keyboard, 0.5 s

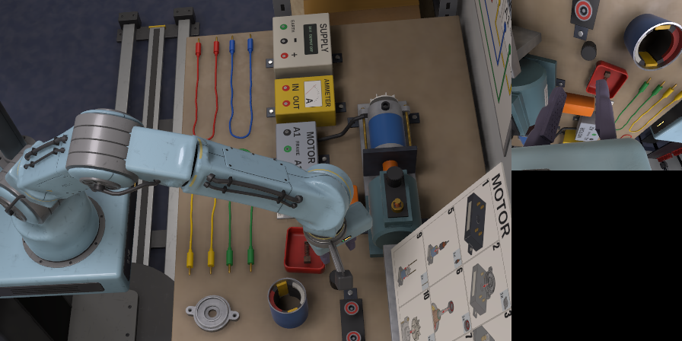R -27 1301 635, 0 100 -1, -88 0 -48, 38. Camera 1434, -10 84 53, 99 11 0

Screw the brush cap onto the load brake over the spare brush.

> a3 f64 s2 q5
